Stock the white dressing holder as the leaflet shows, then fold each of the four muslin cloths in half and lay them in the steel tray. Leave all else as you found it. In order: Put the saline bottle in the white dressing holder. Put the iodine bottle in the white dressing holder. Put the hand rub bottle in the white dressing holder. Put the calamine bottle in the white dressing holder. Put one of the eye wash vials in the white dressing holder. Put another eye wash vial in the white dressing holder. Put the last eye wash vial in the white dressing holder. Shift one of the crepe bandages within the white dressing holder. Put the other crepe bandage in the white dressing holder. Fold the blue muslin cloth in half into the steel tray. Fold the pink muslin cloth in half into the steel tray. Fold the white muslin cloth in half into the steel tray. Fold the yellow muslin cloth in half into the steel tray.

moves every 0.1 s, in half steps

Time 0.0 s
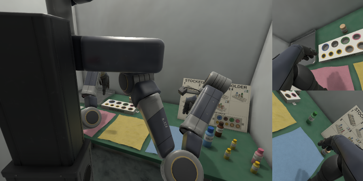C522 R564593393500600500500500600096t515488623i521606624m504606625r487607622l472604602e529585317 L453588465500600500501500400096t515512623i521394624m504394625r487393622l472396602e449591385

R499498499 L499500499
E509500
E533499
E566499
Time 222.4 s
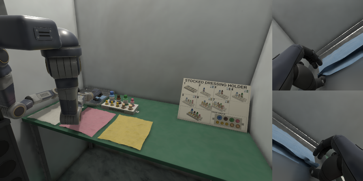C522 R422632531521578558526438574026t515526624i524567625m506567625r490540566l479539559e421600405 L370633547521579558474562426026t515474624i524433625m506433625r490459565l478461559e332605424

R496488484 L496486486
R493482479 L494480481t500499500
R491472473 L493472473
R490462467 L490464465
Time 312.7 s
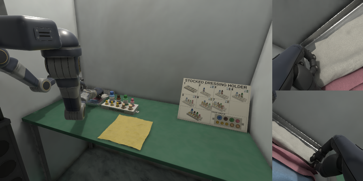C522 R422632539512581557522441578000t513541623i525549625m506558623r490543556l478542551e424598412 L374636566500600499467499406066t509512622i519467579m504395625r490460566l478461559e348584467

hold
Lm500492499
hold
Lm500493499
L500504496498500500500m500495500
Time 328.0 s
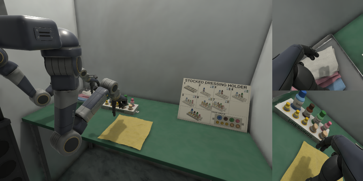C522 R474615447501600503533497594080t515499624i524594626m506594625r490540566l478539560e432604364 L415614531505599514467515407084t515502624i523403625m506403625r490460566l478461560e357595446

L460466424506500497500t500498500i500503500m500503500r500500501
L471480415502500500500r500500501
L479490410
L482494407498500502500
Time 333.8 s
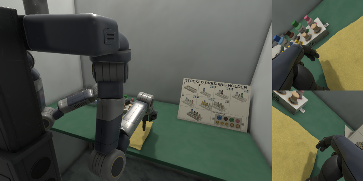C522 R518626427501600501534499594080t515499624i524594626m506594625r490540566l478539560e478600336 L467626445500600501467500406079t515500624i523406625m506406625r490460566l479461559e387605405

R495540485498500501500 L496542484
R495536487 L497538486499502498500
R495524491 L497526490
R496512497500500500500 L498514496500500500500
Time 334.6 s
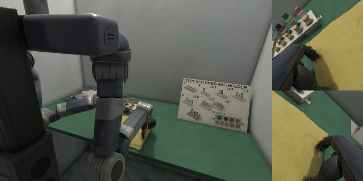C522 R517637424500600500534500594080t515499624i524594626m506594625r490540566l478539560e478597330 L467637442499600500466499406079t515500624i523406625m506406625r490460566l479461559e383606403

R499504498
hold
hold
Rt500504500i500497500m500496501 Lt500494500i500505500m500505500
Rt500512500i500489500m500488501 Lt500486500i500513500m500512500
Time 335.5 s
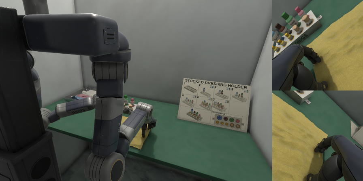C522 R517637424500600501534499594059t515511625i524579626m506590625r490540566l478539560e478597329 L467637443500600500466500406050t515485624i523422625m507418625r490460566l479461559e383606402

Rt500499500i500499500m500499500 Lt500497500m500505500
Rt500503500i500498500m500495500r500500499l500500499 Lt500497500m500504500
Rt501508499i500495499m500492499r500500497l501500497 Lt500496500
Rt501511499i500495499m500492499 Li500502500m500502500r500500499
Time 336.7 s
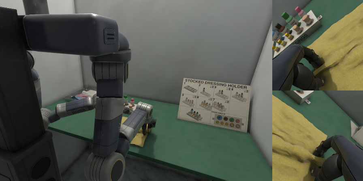C522 R517637425500600501534499594027t516528623i523564625m506577625r491540558l479540553e478597329 L467637443500600500467500406029t515474624i524430625m506430624r490460561l479460556e383606402

Rr499502501l500500501 Li500494500
Rt499497500i501500500r499501502l500500502 Lt500504501i500494501m500497501r500500502
R500500500500500500500i501499500r500500503l500499503 L500500500500500500500t500505501
Rt499498500r500499503 Lm500497501
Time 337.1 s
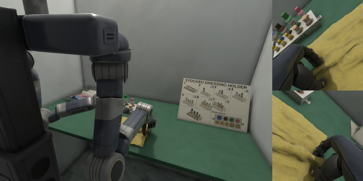C522 R517637425500600501534499594028t515527623i524564625m506576625r490541560l478540554e478597329 L467637443500600500466500406038t515479624i523426625m506427625r490460566l479461560e383606402

Rm500498500l501499502 Lt500504500i501496500
L497500499i501497500m500497501
Rr500500501
Li501500500
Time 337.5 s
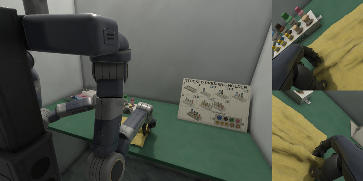C522 R517637425500600501534499594028t515526623i524563625m507575625r490541562l479539556e478597330 L467637443500600500466500406043t515483624i524423626m506426625r490460566l479461560e383606402

Rr500500501l500500501 Lt500499500i500503500
R498500496t500504500i499498500m500497500 L497504499t500498500
R498504492t501508499i499496499m500495499r500501498l500501498 L497508499
Rt501509498i499496499m500494499r500500497 L496510497m501497500
Rt500508498i500496499m499493499r500500497 L496510497500500500500i499502500
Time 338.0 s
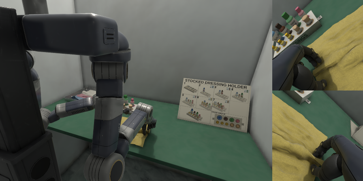C522 R517637424500600501534499594017t516533622i523559624m507571624r490541560l478540555e478597329 L467637442500600501467501406042t515482624i524424626m507425625r490460566l479461560e383606402

Rr500501497l501501498 L497508499502500499500t501498500
R499502498502498499500t500504500i500497500r500501497l501501498 L497508499i499503500
Rm500496499l500501498 Lt501497500
Rt500503500i500498500m500496500r500501498l500500498 L497508499503500501500i500502500m499500501
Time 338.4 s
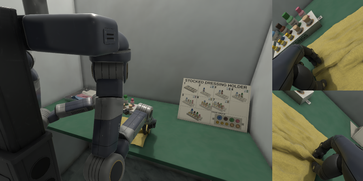C522 R517637424501600502533498594009t516538622i523557624m506568624r490542557l479541552e478596328 L467637442501600501467501406042t515482624i523425626m507424625r490460566l479461560e383606402

R499502498502502499500t500503499i500497499m500495499l500500498 L497510499504500500500i500502499
Rt500503499i499496499m500496500
R499502498502500499500i499495499r499501499 L497510499t501496500i500499500m500501500
Rt500502500m500498500 L497510499504500498500
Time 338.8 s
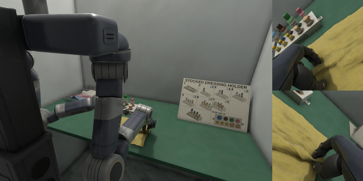C522 R517637424501600504534496594004t516541621i523555624m506563624r490543556l478541551e478596327 L467637442501600502467503406041t515482624i523427625m506424626r490460566l479461560e382606402

Rt500502500i500496499
R499502498502500499500t500503500m500498500 L497510499504500500500m500502500
Ri499495499
R499502498502500499500t500503499i499495499m500498500 L497510499504500500500
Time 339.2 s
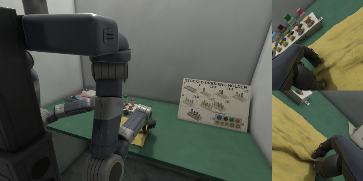C522 R517637424502600505534495594002t516541622i523555625m506561624r490543556l478541551e478595326 L467637442501600504467504406040t515481624i523426625m506426626r490460566l479461560e382606402

Rt500504499i499494499 Lt502496500
Rm500498500
Ri499494498
Rt500505498i499493498m500498499
Rm500498499
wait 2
Rt501505499m500498500
hold
L498510501
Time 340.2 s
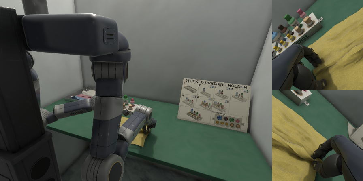C522 R517637424502600506534494594000t515542622i524554626m506559624r490543556l478541551e478595325 L467637442502600505466505406040t515481624i523426625m506426626r490460566l479461560e382606401

R497504499t501506498i498493497m500498499 L498508501500500500500
hold
hold
Lt502497500
hold
L498506501
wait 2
L498506501504500498500m500500499
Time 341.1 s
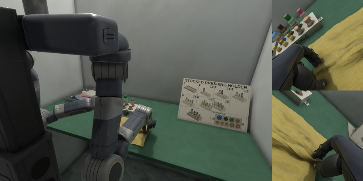C522 R517637424502600506534494594000t515542622i523554625m506559624r490543556l478541551e478595325 L467637442501600504466504406039t515480624i523426625m506426626r490460566l479461560e382606401

hold
hold
hold
Lt502497499
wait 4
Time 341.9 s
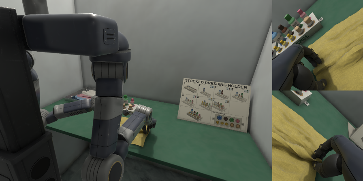C522 R517637424502600506534494594000t515542622i523554625m506559624r490543556l478541551e478595325 L467637442502600505466505406040t515481624i523426625m506426625r490460566l479461560e381606401

L498504501500498500500
Lt502497500
L500504500500500500500
L500504500t501498501
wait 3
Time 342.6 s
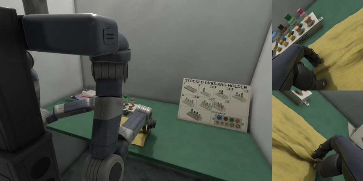C522 R517637424502600506534494594000t515542622i523554625m506559624r490543556l478541551e478595325 L467637442502600504466505406039t515480625i523426625m506426625r490460566l479461560e381606401

L498506501502500499500
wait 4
L500506500498500501500t501499500
L500504500495500503500
L498504501
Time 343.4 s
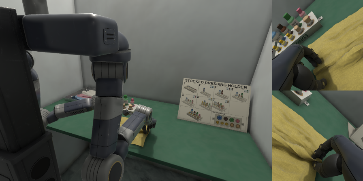C522 R517637424502600506534494594000t515542622i523554625m506559624r490543556l478541551e478595325 L467637442501600502466502406039t515480625i523426625m506426625r490460566l479461560e382606402

Ri499492498 L498504501498500501500
hold
hold
Rt501507498 L500502500502500499500
Rm500498499
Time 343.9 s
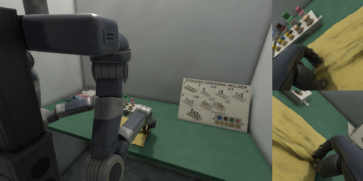C522 R517637424502600506534494594000t515542623i524553626m506558624r490543556l478541551e478595325 L467637442500600501467501406039t515480625i523426625m506426625r490460566l479461560e382606402

L499504498t500500499
L499504498504500498500
Ri498492497
L499504498504500498500
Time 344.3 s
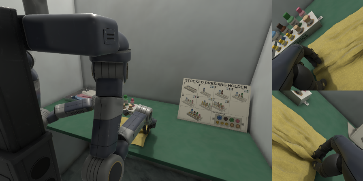C522 R517637424502600506534494594000t515542623i524553626m506558623r490543556l478541551e478595325 L467637442501600502467503406040t515481624i523426625m506426625r490460566l479461560e382606402

Lt500500501
L497504499504500498500
L497504499504500500500
hold
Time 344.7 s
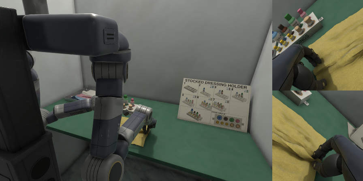C522 R517637424502600506534494594000t515542623i524553626m506558623r490543556l478541551e478595325 L467637442502600505467505406039t515480624i523426625m506426625r490460566l479461560e381606401

L498506501502500499500
L498506501
hold
hold
L497502499498500501500t501504500i500496500m500496500
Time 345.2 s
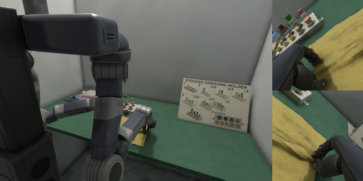C522 R517637424502600506534494594000t515542623i524553626m506558623r490543556l478541551e478595325 L467637442502600504467505406040t515481624i523426625m506426625r490460566l479461560e381606401

L497498499496500502500
L499498498496500502500t500506500
L499496498496500502500
L499498498t500501500
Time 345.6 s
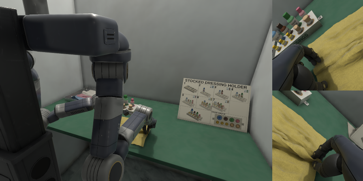C522 R518637424502600506534494594000t515542623i524553626m506558623r490543556l478541551e478595325 L467636442500600501467501406048t515486624i523422625m506422625r490460566l479461560e382606402

L499500498t500499500
L499504498
L499506498
hold
Lt500499500
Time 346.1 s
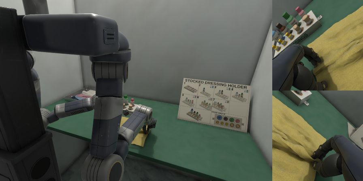C522 R518637424502600506534494594000t515542623i524553626m506558623r490543556l478541551e478595325 L467637441500600501467501406048t515485624i523422625m506422625r490460566l479461560e382606402

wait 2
Lt500495500i500505500m500504500
L497504499500500500500
Li500505500m500504500
Lt500495500i500505500m500504500
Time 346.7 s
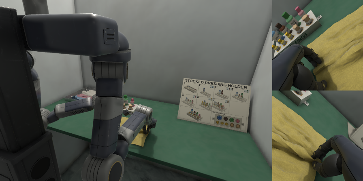C522 R517637424502600506534494594000t515542623i524553626m506558623r490543556l478541551e478595325 L467637441500600501467501406043t515484624i523426625m506426625r490460566l479461560e382606402

Li500505500m500504500
Lt500495500i500506500m500504500
Lt501494500i500506500m500504500
Li500506500m500504501
